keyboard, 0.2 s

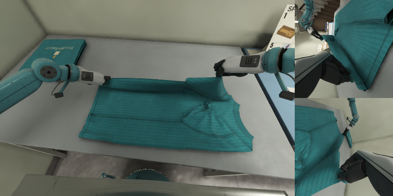R 276 329 333, 6 85 53, -97 -8 24, 0, tips 14 37 125, 21 50 126, 4 51 127. L -203 432 390, 7 77 63, -99 0 11, 0, tips 12 -37 125, 21 -49 125, 3 -49 126. Base. Head 3 56. Camera 494, 0 83 56, 100 0 0

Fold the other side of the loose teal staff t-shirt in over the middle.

R> a2 f6 s14 q1 L> a1 f2 s4 i1
